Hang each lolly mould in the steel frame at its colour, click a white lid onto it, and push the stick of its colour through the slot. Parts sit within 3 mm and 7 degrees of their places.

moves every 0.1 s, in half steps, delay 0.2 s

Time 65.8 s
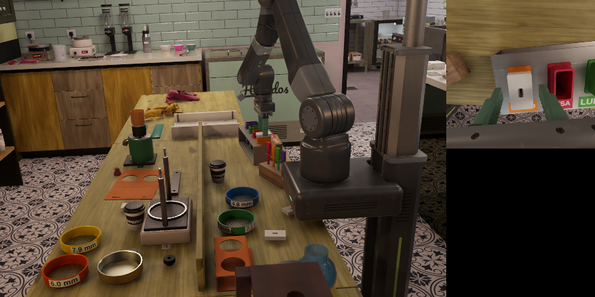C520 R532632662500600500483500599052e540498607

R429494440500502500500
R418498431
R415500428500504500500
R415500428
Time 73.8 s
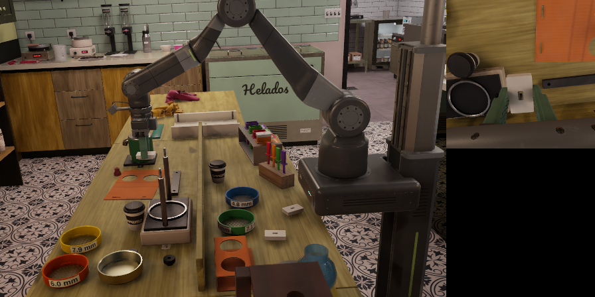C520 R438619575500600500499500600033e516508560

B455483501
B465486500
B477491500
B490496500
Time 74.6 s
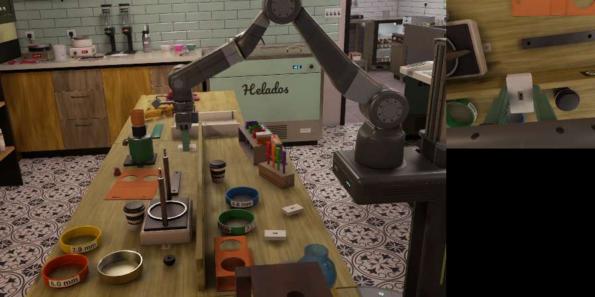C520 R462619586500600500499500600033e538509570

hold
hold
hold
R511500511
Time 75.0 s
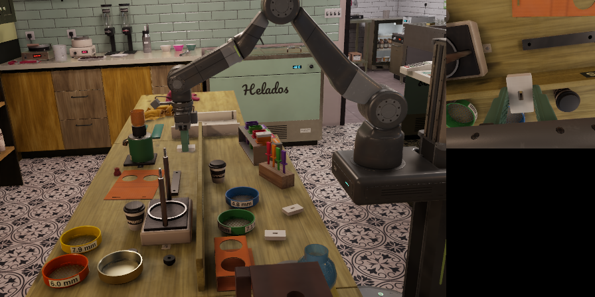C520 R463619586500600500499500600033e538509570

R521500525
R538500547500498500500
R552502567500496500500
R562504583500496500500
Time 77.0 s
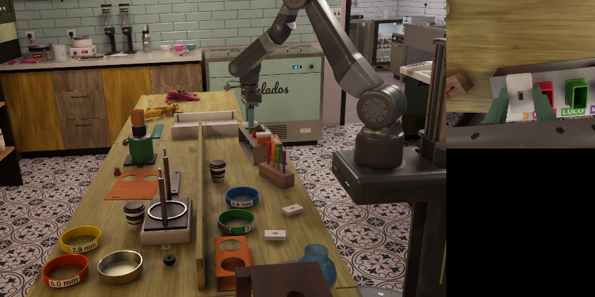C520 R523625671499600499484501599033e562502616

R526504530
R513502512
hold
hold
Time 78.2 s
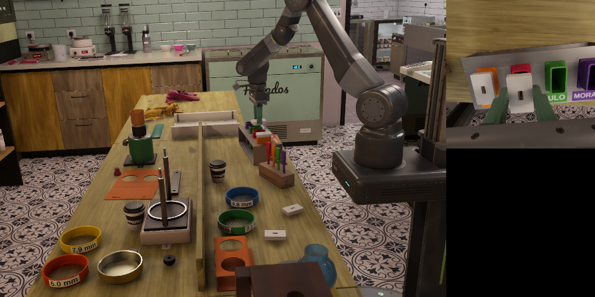C520 R529626679500600500483500599033e564504620

R504520501
R506526501500500502500
R504528501
R504526501
R502522500
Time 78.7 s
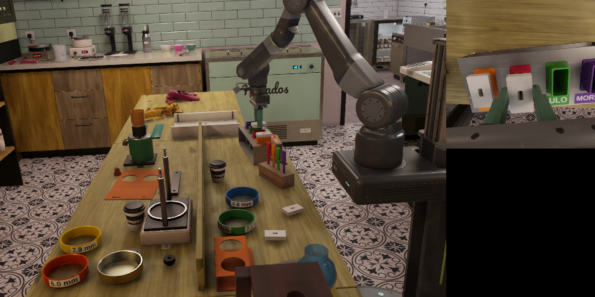C520 R530631679500600500483500599033e562507623

R502520498
R503520496
R502520498
R502526498
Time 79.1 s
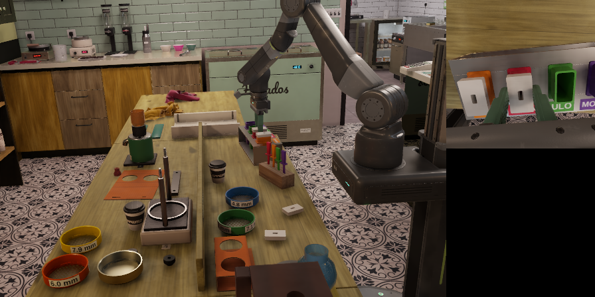C520 R530635679500600500483500599033e561509624

hold
hold
R500516498
R500508498
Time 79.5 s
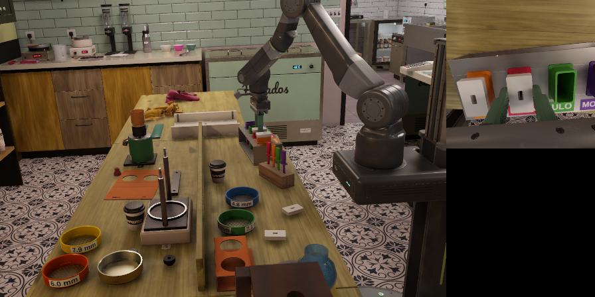C520 R530635679500600500483500599033e561509625

R502498498
R502488498
hold
R501492496
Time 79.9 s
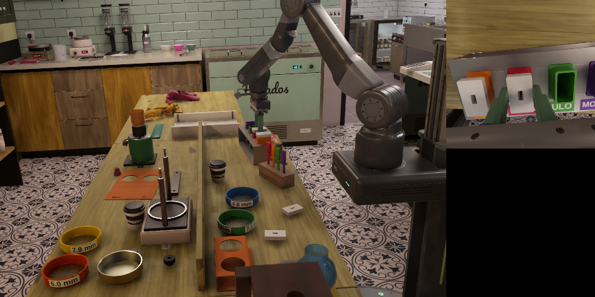C520 R530635679500600500483500599033e561508624

R501496496
hold
hold
R502504498
R502510498500500500516
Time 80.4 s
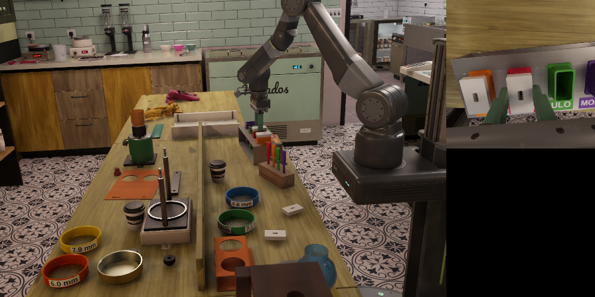C520 R530634679500600500483500599033e562508624

hold
hold
hold
R500496498
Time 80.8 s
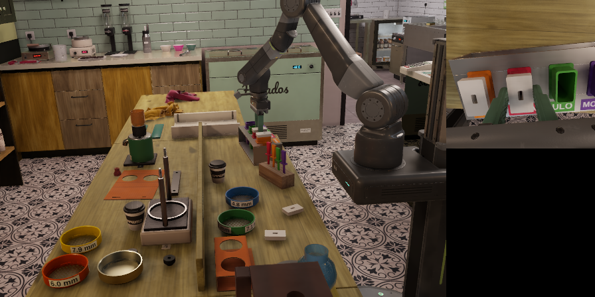C520 R530635679500600500483500599049e561508624

R500486498
R503472496500500500503
R504454482500498500500
R505442460
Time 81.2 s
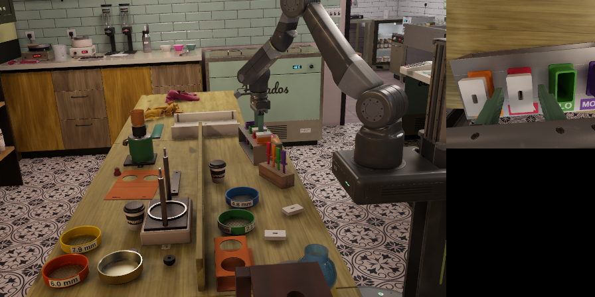C520 R530633679500600500483500599052e562507623

R509450431500496500500
R513468405500494500500
R514484393500494500500
R515492389500494500500
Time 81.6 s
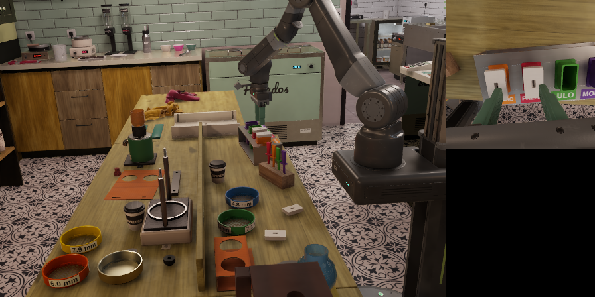C520 R531623668500600500481500598052e567497611

R515498389500494500500
R513500389500494500500
R513500391498494500500
R515500391498494500500
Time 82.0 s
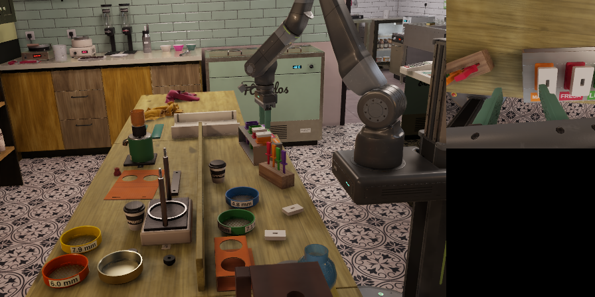C520 R534622641500600501475499597052e571490598

R515500389498494500500
R513500389500494500500
R513500389500494502500
R515500389498492502500
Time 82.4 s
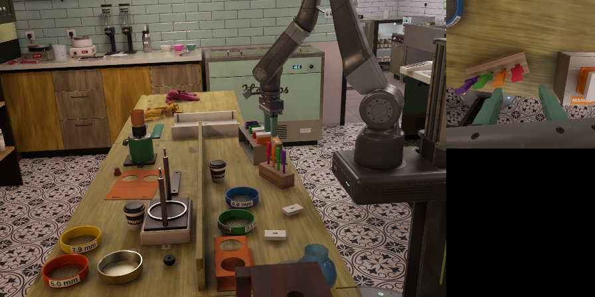C520 R537622617500600501471499596052e575485585

R515502391498492500500
R513502391498494500500
R513500389498494500500
R513500389498494500500
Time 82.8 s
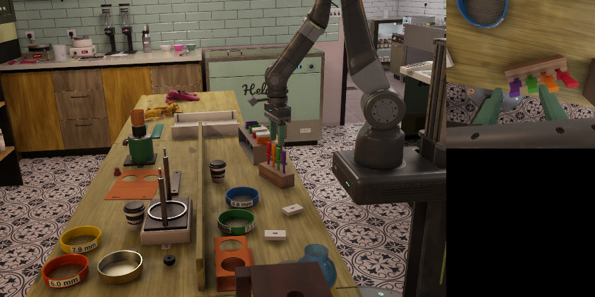C520 R540623596500600501467499594052e580483573

R513502391498494500500
R511504390498494500500
R512512395498494500500
R511528403498494500500
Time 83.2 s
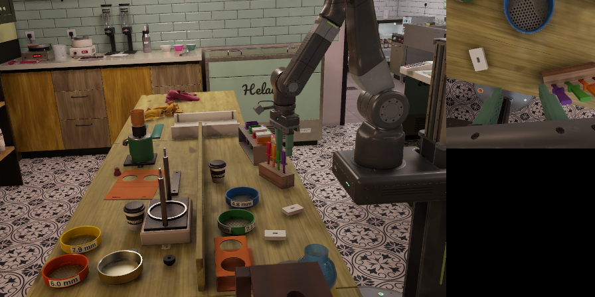C520 R543623569500600500462500592052e583482562

R506558424498494500500
R503584444498494500500
R503594466498494500500
R502588484
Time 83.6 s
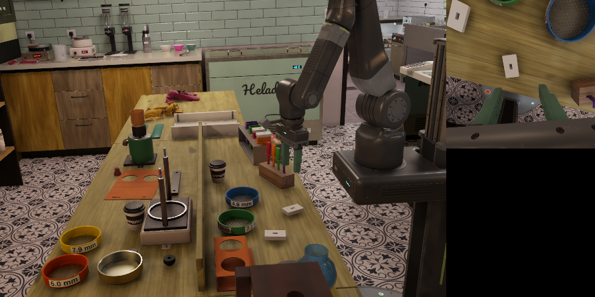C520 R545632553500600500458500591052e572488548

R501564494500498502500
R500540498
R502518500
R500504502498500500500
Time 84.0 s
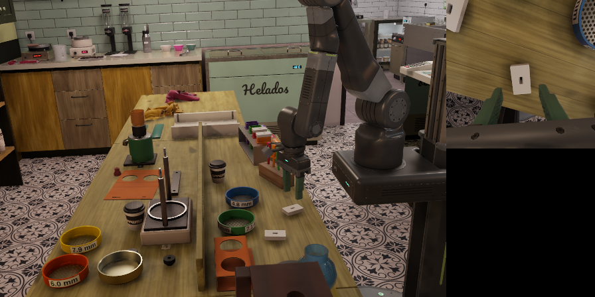C520 R545649550500600500456499590052e556500537

hold
hold
R502508500
R502520500
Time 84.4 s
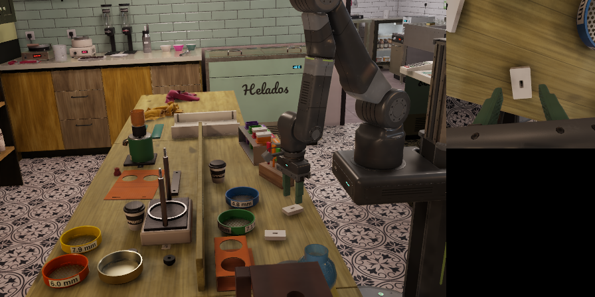C520 R545650550500600500456500590052e555500537

R502534502
R502540502
R502534502
R502524500
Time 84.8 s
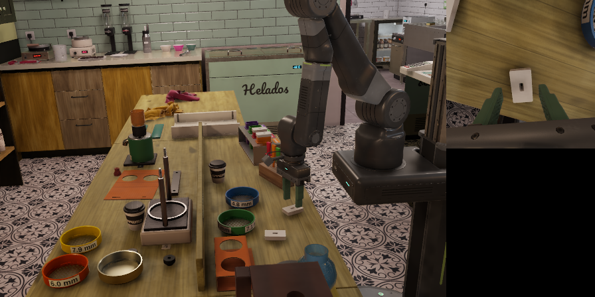C520 R545657550500600500456500590052e549507533

R502512500
hold
hold
R502498502500500500473
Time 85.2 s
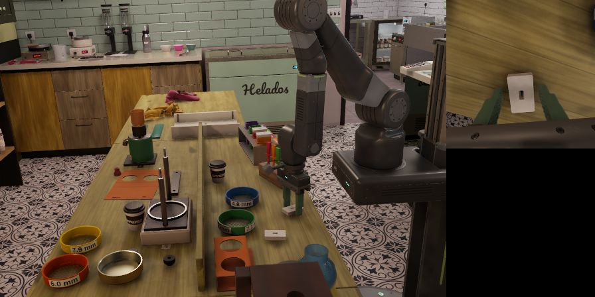C520 R545660550500600500456500590052e545511532

hold
hold
hold
hold
hold
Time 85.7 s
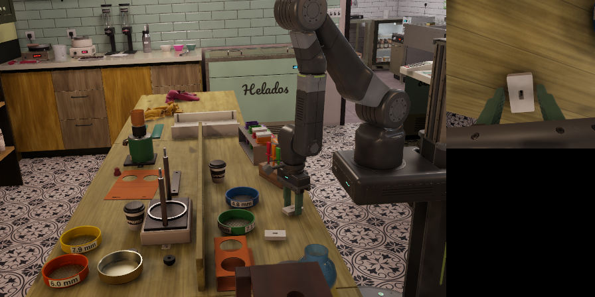C520 R545660550500600500456500590033e546511532

hold
R500488500
R500470500
R502444502500500500490
R503420504500502500500
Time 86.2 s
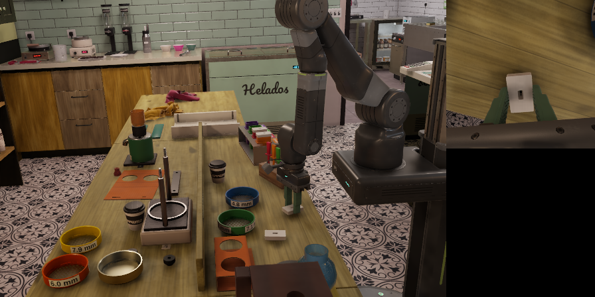C520 R545656550500600500456500590033e548508533

R503404510500504500500
R500398518500504500500
R498398530500504500500
R496406542500506500500
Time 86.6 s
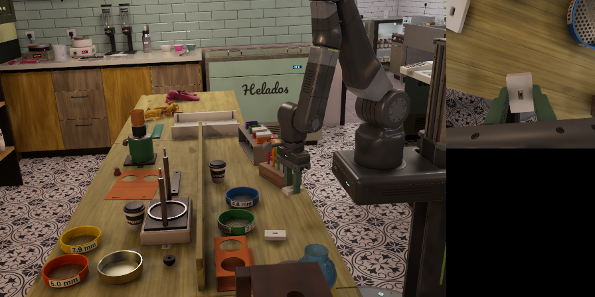C520 R545638552500600500458500591033e569490546

R494430562500506500500
R489458581502504500500
R487482595502504500500
R486496605502506500500
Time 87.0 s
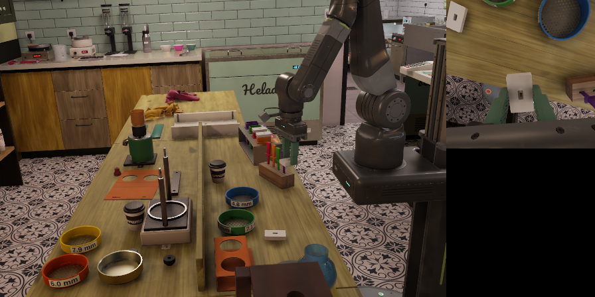C520 R543622567499600499461500592033e586481561

R487502609502506498500
R487502609502506498500
R485502609502506500500
R487502609502506500500
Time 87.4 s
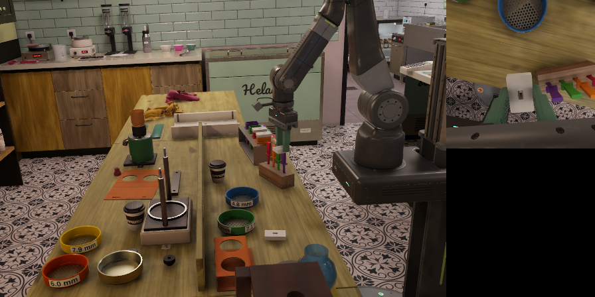C520 R540621591500600499466501594033e582482571

R487502609502506500500
R487502609502504500500
R487502609502504500500
R488502607502506500500
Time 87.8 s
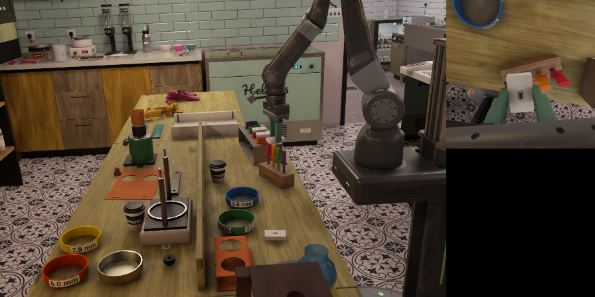C520 R538621611500600499469501595033e577484582

R488502607502506500500
R487504609502506500500
R488504607500506500500
R488502607500506500500
